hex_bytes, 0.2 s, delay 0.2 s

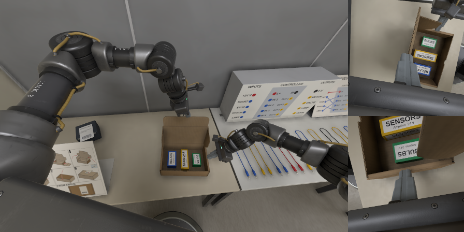R 192 677 317, -51 86 1, 0 -1 100, 0. L 63 447 413, 34 93 13, 0 14 -99, 0. Base. Camera 1542, 0 74 67, 100 0 0

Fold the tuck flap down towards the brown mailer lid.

800800800800800800FFA7FE96E7FF7E280C820FF6800800800
